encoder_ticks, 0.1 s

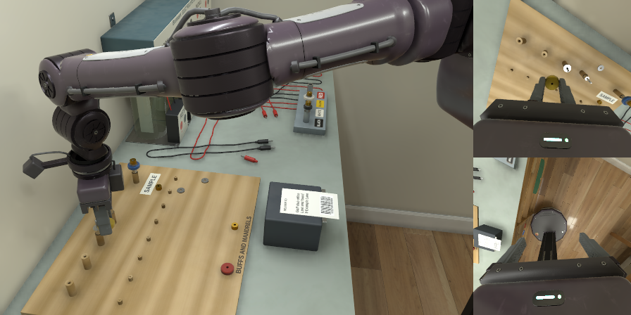R joints 157 23 -123 137 -43 40 -157, 301 -66 322, 0 0 -100, 0 -100 0, 110. L joints 93 107 -111 75 -72 4 146, 225 685 96, 0 -1 -100, 100 -6 0, 28. Torso joints 828. Base. Camera -377 631 635, 78 -25 -58, -30 -95 1
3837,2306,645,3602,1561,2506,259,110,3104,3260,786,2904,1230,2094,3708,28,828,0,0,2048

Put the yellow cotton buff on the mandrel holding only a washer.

3839,2309,647,3606,1561,2506,261,110,3097,3192,776,2827,1238,2126,3707,1,828,0,0,2048
